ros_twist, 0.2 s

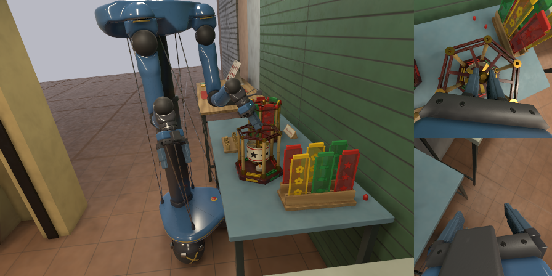R 424 -427 1007, 44 -27 -85, -18 -96 22, 94. L 529 15 1014, 53 12 -84, 23 -97 0, 21. Base. Camera 1017 -905 1447, -60 68 -42, 77 63 -9

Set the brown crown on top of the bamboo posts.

right_twist: {linear: {x: 0.000, y: 0.000, z: 0.000}, angular: {x: 0.00, y: 0.00, z: 0.00}}
right_gripper: {position: 0.094}
left_twist: {linear: {x: 0.001, y: -0.001, z: -0.021}, angular: {x: 0.00, y: 0.00, z: 0.00}}
left_gripper: {position: 0.000}
cmd_vel: {linear: {x: 0.000, y: 0.000}, angular: {z: 0.00}}
